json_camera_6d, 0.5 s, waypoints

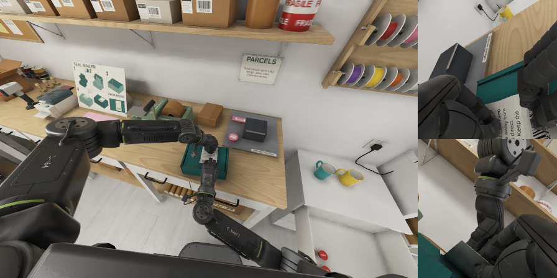R -2 103 606, 13 -31 94, 8 -94 -33, 0, tips 13 35 104, 18 43 105, 3 44 105, -10 42 101, -23 40 92. L 8 61 656, -2 60 80, -93 27 -23, 0, tips 11 -36 104, 17 -42 105, 3 -41 105, -11 -42 102, -23 -44 92. Base. Head 6 49. Camera 1483, 0 -66 -75
{"right": {"position": [-0.002, 0.103, 0.606], "rotation": [-0.988, -0.115, 0.099, 0.077, -0.942, -0.326], "gripper": 0.000, "thumb": [0.013, 0.035, 0.104], "index": [0.018, 0.043, 0.105], "middle": [0.003, 0.044, 0.105], "ring": [-0.010, 0.042, 0.101], "little": [-0.023, 0.040, 0.092]}, "left": {"position": [0.008, 0.061, 0.656], "rotation": [0.359, 0.750, -0.555, -0.933, 0.273, -0.235], "gripper": 0.000, "thumb": [0.011, -0.036, 0.104], "index": [0.017, -0.042, 0.105], "middle": [0.003, -0.041, 0.105], "ring": [-0.011, -0.042, 0.102], "little": [-0.023, -0.044, 0.092]}, "base": [0.000, 0.000, 0.000], "head": [0.098, 0.851]}

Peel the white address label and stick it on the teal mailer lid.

{"right": {"position": [-0.002, 0.102, 0.605], "rotation": [-0.988, -0.115, 0.099, 0.077, -0.942, -0.326], "gripper": 0.002, "thumb": [0.012, 0.031, 0.104], "index": [0.018, 0.046, 0.105], "middle": [0.003, 0.047, 0.105], "ring": [-0.010, 0.044, 0.101], "little": [-0.023, 0.043, 0.092]}, "left": {"position": [0.006, 0.068, 0.659], "rotation": [0.358, 0.748, -0.559, -0.933, 0.267, -0.240], "gripper": 0.000, "thumb": [0.015, -0.050, 0.098], "index": [0.017, -0.034, 0.102], "middle": [0.004, -0.038, 0.104], "ring": [-0.011, -0.042, 0.102], "little": [-0.023, -0.044, 0.092]}, "base": [0.000, 0.000, 0.000], "head": [0.097, 0.850]}
